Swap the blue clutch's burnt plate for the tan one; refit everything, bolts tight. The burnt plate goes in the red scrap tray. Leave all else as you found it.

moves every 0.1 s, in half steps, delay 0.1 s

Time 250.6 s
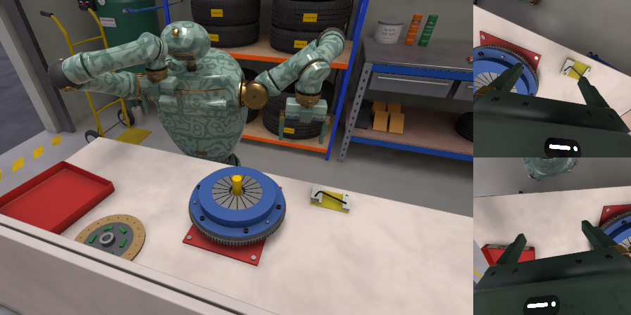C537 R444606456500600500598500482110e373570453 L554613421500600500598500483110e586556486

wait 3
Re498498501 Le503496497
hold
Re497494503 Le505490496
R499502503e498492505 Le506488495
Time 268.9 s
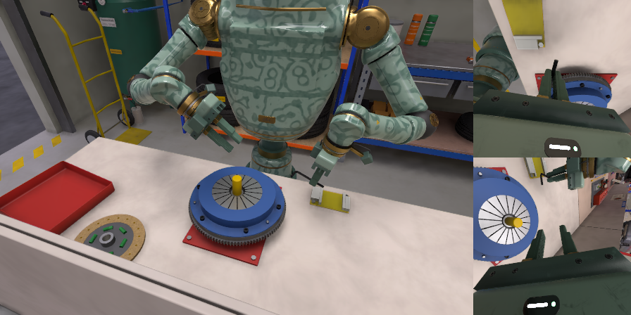C537 R506592388574561473558421479030e427584460 L558630393475596509449495414006e635596415

L399436479515486528500e431508458
L401436480517486528500e429506464
L403436480516488526500e427504469
L408440480515488524500e427502474
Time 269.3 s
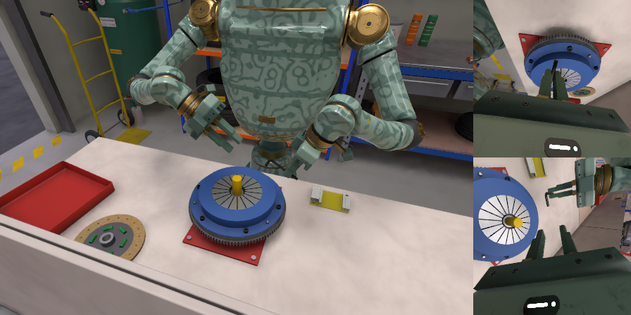C537 R506592388574561473558421479030e427584460 L536616388456588516459496409006e621598406

L425452485513490518500
L449468490508492514500
L474482496504496509500
L493494499
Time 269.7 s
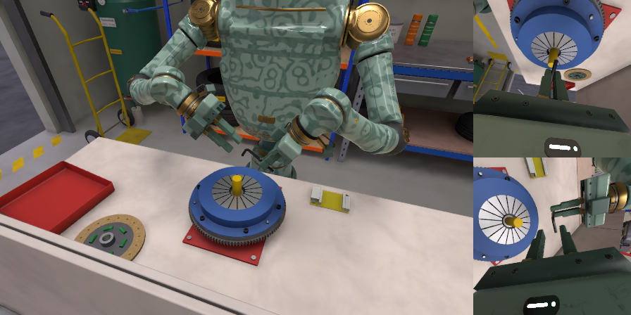C537 R505592388574561473557421479030e427584460 L520606385443580521466500406006e608598401

hold
hold
hold
R517506494
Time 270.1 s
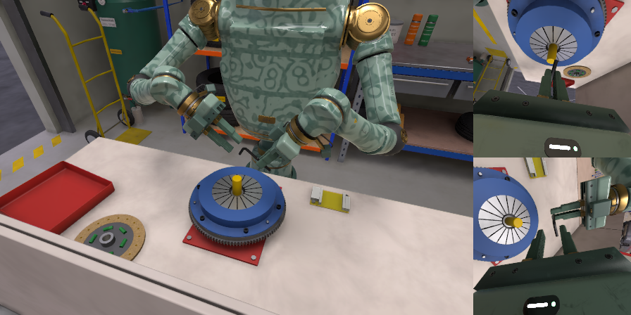C537 R506592388574561473558421479030e427584460 L519606384442579521466500406006e607598401

R535512489
R544522485500502500500
R544530485
R538530487
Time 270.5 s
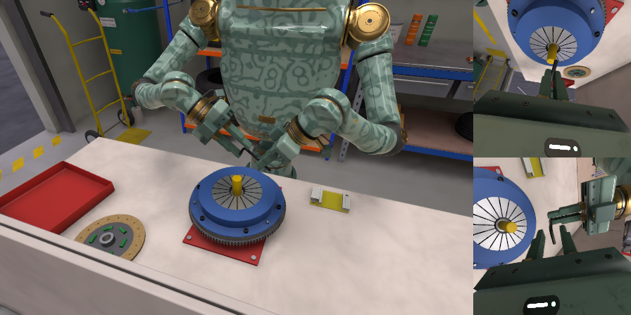C537 R513596385574561472557421479030e431586457 L519606384442579521466500406006e607598401

R531524491
R517514494
R506506499501500502470
R500500500
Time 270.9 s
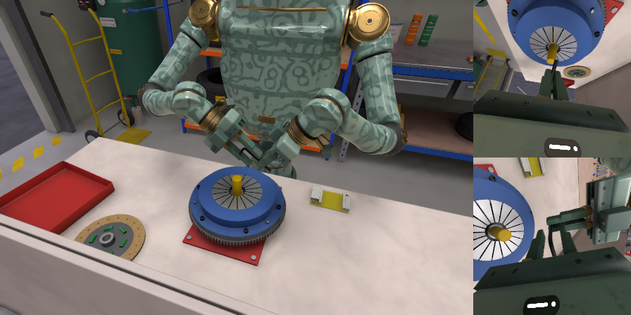C537 R518600383574561472557421479030e436590454 L519606384442579521466500406006e607598401

hold
hold
L501500502500500500524
hold
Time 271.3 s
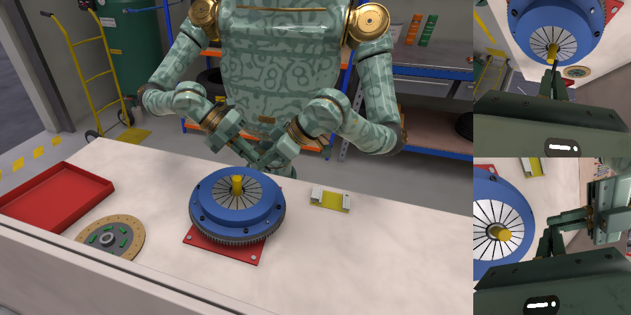C537 R518600383574562473558421478005e436589454 L519606384442579521466500406008e607598401

hold
hold
L502496499
L515478495
L533462490499500498500
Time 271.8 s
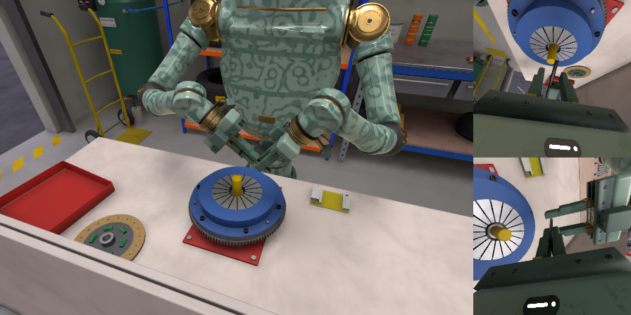C537 R518600383574562473558421478005e436589454 L520605384442579521466500406030e608598401

L567464483501494488500e554460474
R500500500498498501500 L600480479503486477500e578450478
R493506499496494511500 L620500479501480469500e595446488
R482512495492488521500 L625516481500478465500e598444500
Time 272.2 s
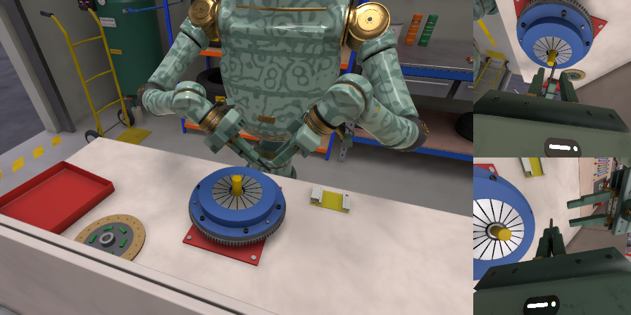C537 R518600383574562473558421479005e436589454 L533599381447583518471503404030e619590396

R471520489489478534500 L628524482501476462500e594444510
R463528486487470545500 L630526481499474463500e590444519
R456530485487464550500 L632526481496474462500e584444526
R456528485490460551500 L631524483494474463500e577444531
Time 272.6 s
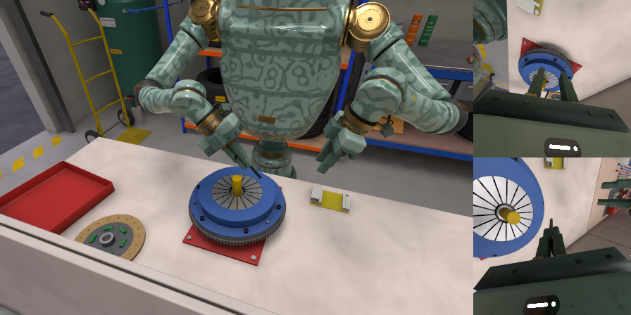C537 R512605381562575477576436495005e435584449 L559604377468594511490508401030e639578398

R454528485493458549500 L628522482493472466500e570444534
R453528484495458548500 L622522485493474466500e562448536
R453528484499456547500 L599516486494478472500e546456530
R453526484501454546500 L572510490494484481500e529468522
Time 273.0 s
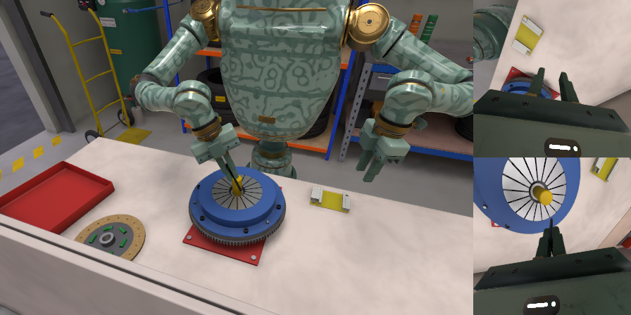C537 R503611377537592487591467525005e437576440 L586609374491600503510504401030e654567406

R454526485504454544500 L540506495497492488500
R457522486507456541500
R465516490508464532500
R475510494507476521500
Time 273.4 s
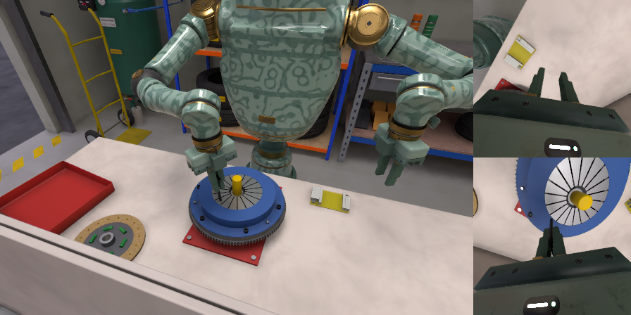C537 R493617374509600497583494555005e443570432 L596610373500600500518500402030e658563409

R488504499505488511500
hold
R500500500
hold
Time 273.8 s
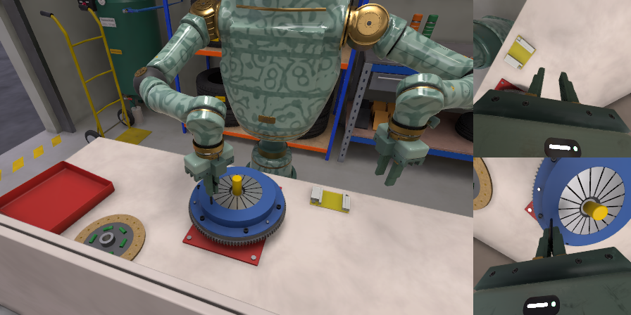C537 R490618373499600501576500565005e445568429 L596610373501600500518500402030e658563409

hold
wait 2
R483500490491500509500
R466504482482500519500
R470526487481500522500
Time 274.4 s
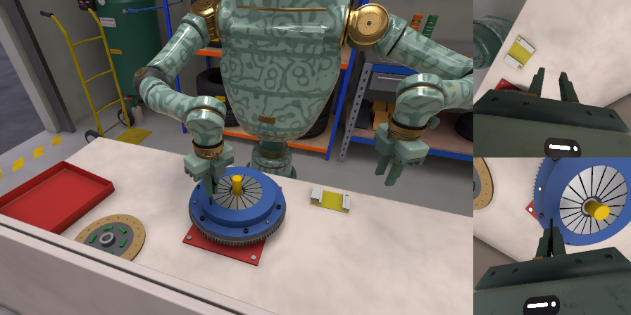C537 R489619372497600498576503564005e445569430 L596610373500600500518500402030e658563409

R484546494485500520500
R497544497490500511500
R500526500495500504500
R501512502
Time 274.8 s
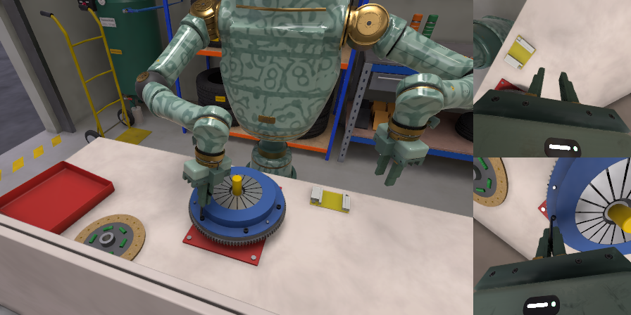C537 R485626369485598487575520563005e445573432 L596610373500600500518500402030e658563409

hold
hold
hold
hold
R501502502
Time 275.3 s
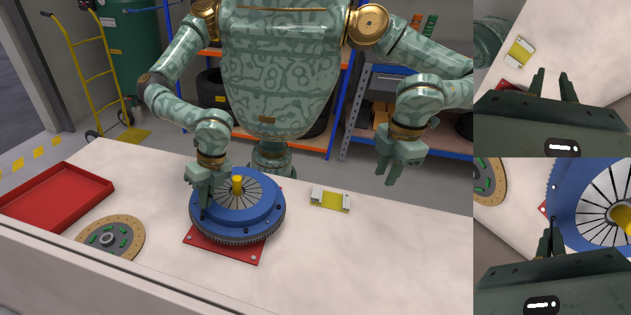C537 R485627369484598486575521563005e445573432 L596610373500600500518500402030e658563409

R504502505
R508504508503500497500
R502502504509500490500
R495500498515500480500
R491502495520500476500
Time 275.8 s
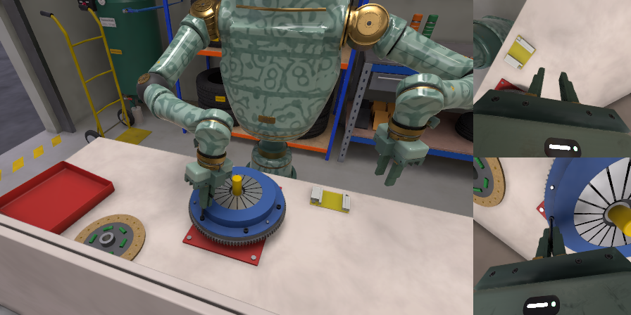C537 R485627370486598488575518563005e445573432 L596610373500600500518500402030e658563409

R491502495517498479500
R495502498510484489500
R498500501505470496500
R502498504502462499500e505508502
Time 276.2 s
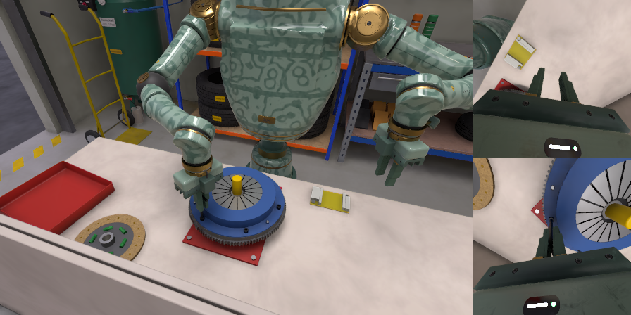C537 R484628368500600500574500568005e446573431 L596610373501600500518500402030e658563409

R502498504500460500500
R502498504500460500500
R502498504500464500500
R502498504501478502500
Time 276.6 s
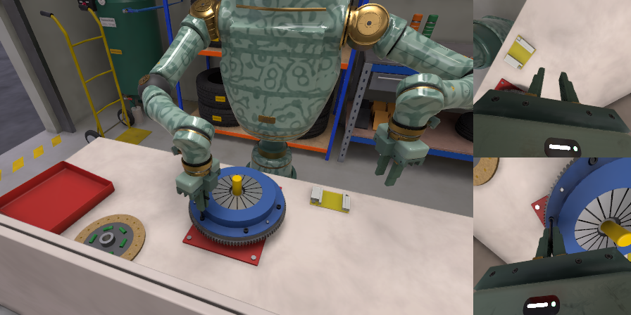C537 R484628369501600500551500586005e446574432 L596610373501600500518500402030e658563409

hold
hold
hold
R501500502502472499500
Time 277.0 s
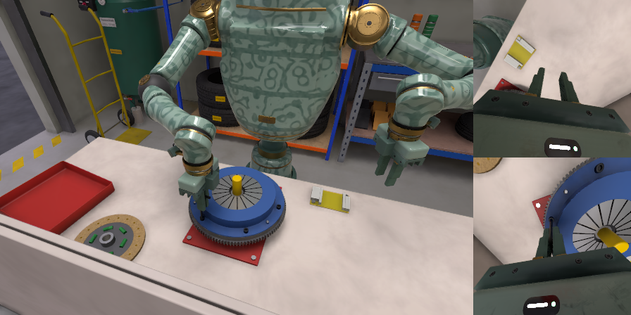C537 R484628369500600500543500591005e446574432 L596610373501600500518500402030e658563409

R500502504502444499500
R501502506500424500500
R501500506500420500500
R500498504502450499500
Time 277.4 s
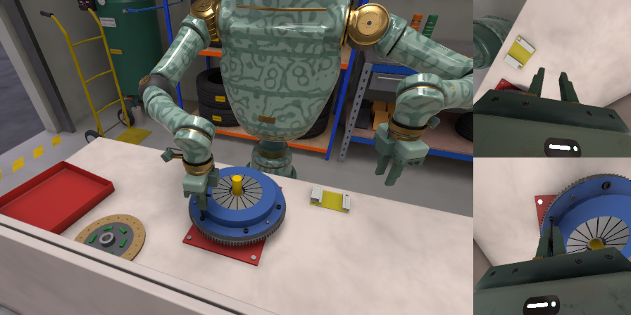C537 R484628369500600500509500600005e446575432 L596610373500600500518500402030e658563409

R501492502502490499500
R501474502
R506456499
R532452494500498500500
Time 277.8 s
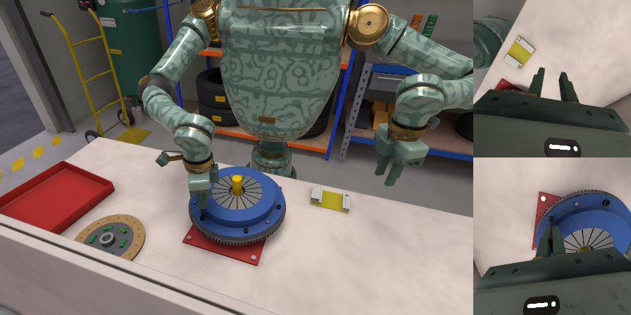C537 R484626370501600501489499599005e446574432 L596610373500600500518500402030e658563409

R563460489500496500500
R587478485500494500500
R596494484500492500500
R582502487498492501500
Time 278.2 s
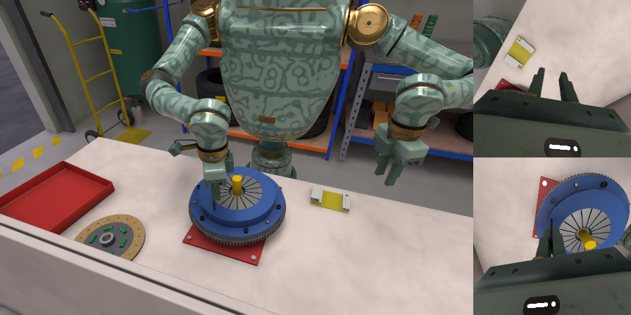C537 R496618368500600501487499599005e452569426 L596610373501600500518500402030e658563409

R557500490497494499500
R527500497
R509498500
hold
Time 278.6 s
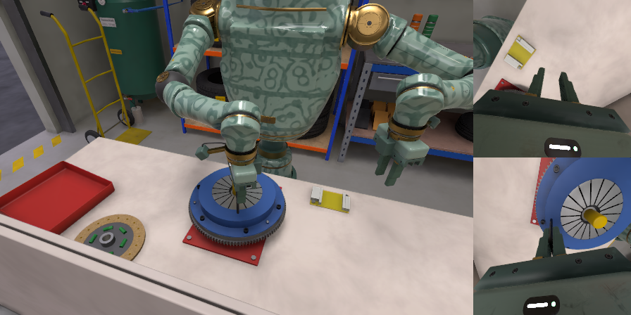C537 R509618366500600500482500598005e462569422 L596610373501600500518500402030e658563409

hold
R500500500
hold
R501500497498500501500
R512502484488500499500
R524508470477500497500
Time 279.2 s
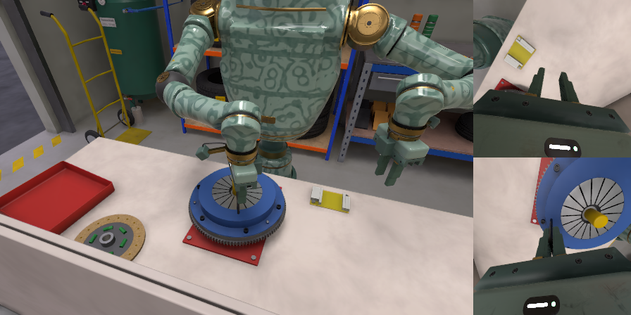C537 R509618366501600500482501598005e462569422 L596610373501600500518500402030e658563409

R522528475472500497500
R514546487474500496500e495550528
R505542498483500497500
R501524502
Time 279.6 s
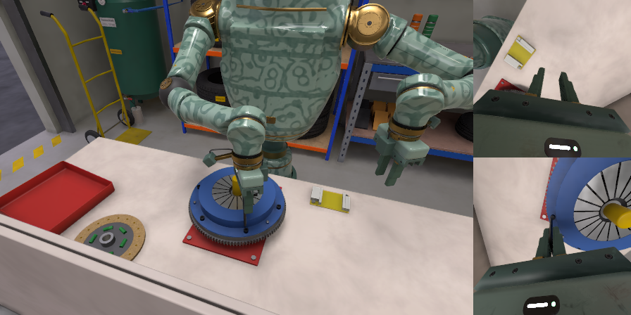C537 R513624361503598483483517597005e463575425 L596610373500600500518500402030e658563409

R499510507
R498504510
R497504503512500503500
R499502494526500504500
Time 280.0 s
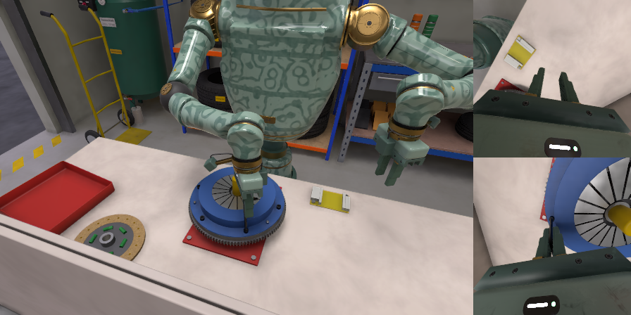C537 R513627362504598479483521596005e462578427 L596610373500600500518500402030e658563409

R500504489531500506500
R500502489527498506500
R498500496515486504500
R498498501503470503500
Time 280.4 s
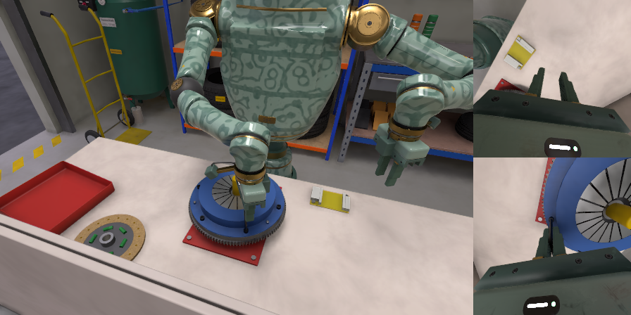C537 R514628360501600499482502598005e473572421 L596610373501600500518500402030e658563409

R497500503500462500500
R497500503500460500500
R497500503501460502500
R497500503501464502500
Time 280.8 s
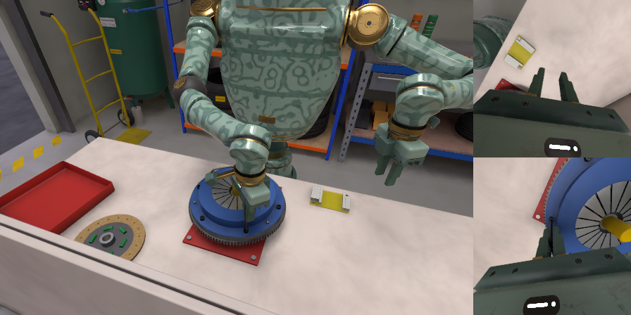C537 R513628360501600500458500591005e474572421 L596610373500600500518500402030e658563409

R496500502500478500500
R496500502500492500500
R498500501
R498500501501500502500
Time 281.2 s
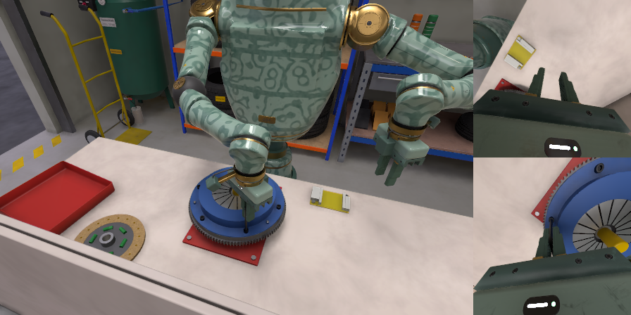C537 R513628360501600500443501582005e473572421 L596610373500600500518500402030e658563409

hold
R498500501501496502500
R496500502501474502500
R497502503500446500500
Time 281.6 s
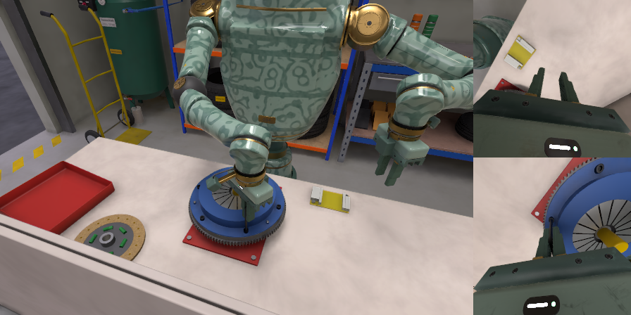C537 R513628360501600500442500581005e473572421 L596610373500600500518500402030e658563409

R495502504500424500500
R495502504501418502500
R496498502501450502500
R498492501500490500500
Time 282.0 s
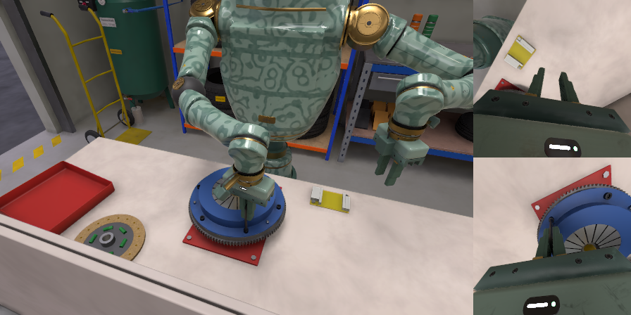C537 R513628361501600500411500545005e473573422 L596610373500600500518500402030e658563409

R498472501
R501452502500508500500
R509452511500530500500
R517464519500556500500
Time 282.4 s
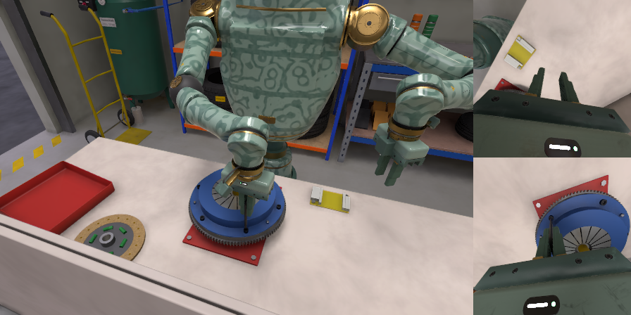C537 R512623361501600500409501542005e471571421 L596610373500600500518500402030e658563409

R522480525500574500500
R526492528502584499500
R526500528502588499500
R526500528500588500500
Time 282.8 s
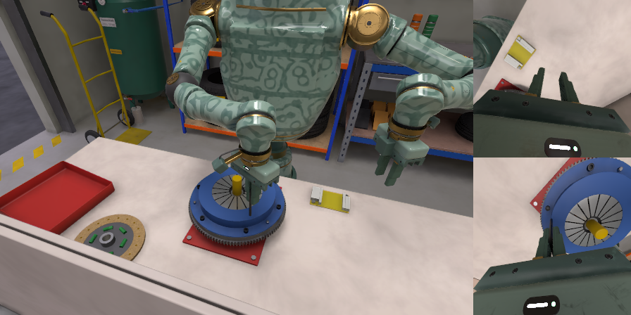C537 R516618365500600500441500580005e469569421 L596610373500600500518500402030e658563409

R524500529500588500500
R524500529500588500500
R523500527499590498500
R526500528499588498500
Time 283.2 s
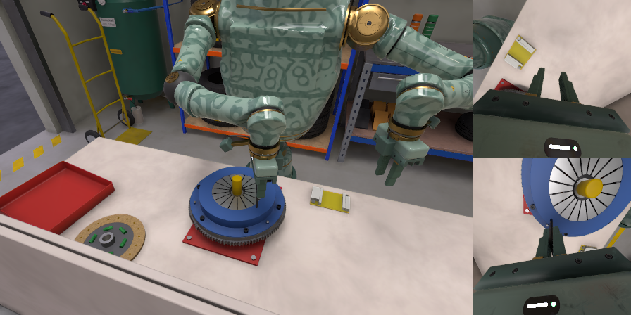C537 R521618371500600500501500600005e468568420 L596610373500600500518500402030e658563409

R523500527502586499500
R524500524502582499500
R521500521500566500500
R514500516500548500500
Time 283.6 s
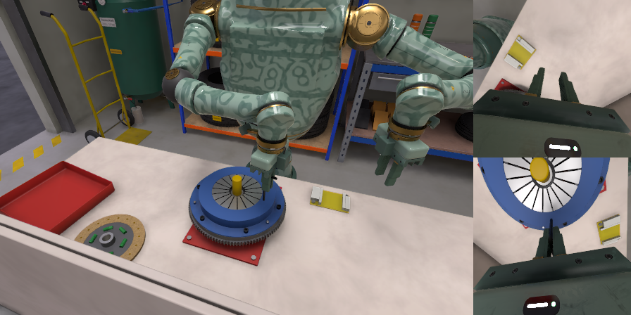C537 R526618377500600500560500580005e468566420 L596610373500600500518500402030e658563409

R506498508499526498500
hold
hold
hold
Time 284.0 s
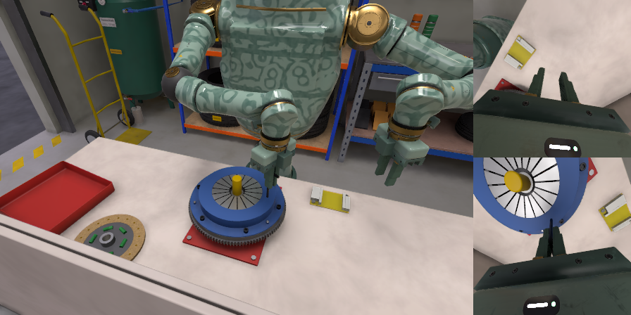C537 R528618379500600500577500564005e467565419 L596610373500600500518500402030e658563409

R526502499493500510500
R550508500487500519500
R551528501482500523500
R537546503483500521500
